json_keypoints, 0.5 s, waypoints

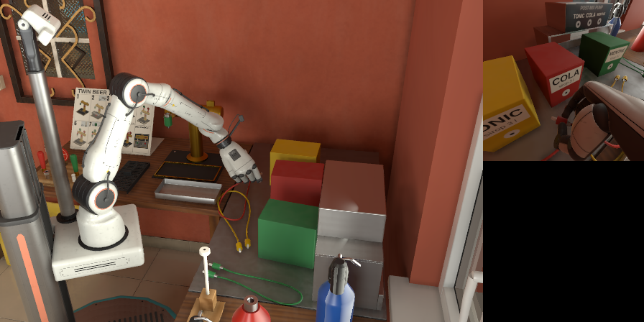R 674 197 65, 46 26 -85, 20 -96 -19, 2, tips 25 50 155, 25 83 157, 9 64 89, -15 61 80, -32 59 72. Base. Camera 179 -1450 1072, 23 85 -48, 96 -27 -2
{"arm": {"points": [619.5, 165.6, 167.3, 672.1, 207.4, 67.2, 676.4, 186.4, 63.1], "thumb": [24.8, 50.3, 154.9], "index": [25.4, 82.6, 156.8], "middle": [9.0, 64.1, 89.4], "ring": [-14.8, 60.8, 79.6], "little": [-31.7, 59.5, 72.4]}, "base": [0.0, 0.0, 0.000]}

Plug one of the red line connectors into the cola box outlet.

{"arm": {"points": [609.3, 141.7, 161.9, 669.0, 165.9, 60.1, 665.8, 146.6, 55.7], "thumb": [29.0, 82.0, 136.3], "index": [32.5, 52.6, 137.2], "middle": [9.0, 63.5, 90.1], "ring": [-14.3, 61.4, 80.1], "little": [-30.8, 58.9, 73.2]}, "base": [0.1, 0.1, 0.000]}
